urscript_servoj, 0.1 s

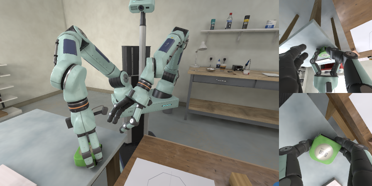R joints 45 30 35 88 -52 75 -26, 585 -456 28, 5 13 -99, 100 4 5, 74, tips 0 -52 176, 15 37 178, -15 51 178. L joints -42 51 3 83 -3 33 -135, 549 -338 82, 16 -58 -80, 96 27 0, 60, tips 0 12 177, 15 -70 178, -15 -70 178. Torso joints 432. Camera 1002 -450 395, -87 36 -34, 38 92 1
servoj([0.7930, 0.5198, 0.6095, 1.5428, -0.9154, 1.3133, -0.4465]) # right
rq_move(132) # right
set_thumb([0.000, -0.052, 0.176]) # right
set_index([0.015, 0.037, 0.178]) # right
set_middle([-0.015, 0.051, 0.178]) # right
servoj([-0.7399, 0.8942, 0.0463, 1.4468, -0.0521, 0.5771, -2.3572]) # left
rq_move(154) # left
set_thumb([0.000, 0.012, 0.177]) # left
set_index([0.015, -0.070, 0.178]) # left
set_middle([-0.015, -0.070, 0.178]) # left
set_torso([0.432])

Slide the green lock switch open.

servoj([0.7927, 0.5201, 0.6093, 1.5417, -0.9155, 1.3148, -0.4470]) # right
rq_move(131) # right
set_thumb([0.000, -0.053, 0.176]) # right
set_index([0.015, 0.038, 0.177]) # right
set_middle([-0.015, 0.052, 0.178]) # right
servoj([-0.7411, 0.9037, 0.0465, 1.4375, -0.0527, 0.5766, -2.3553]) # left
set_thumb([0.000, 0.012, 0.176]) # left
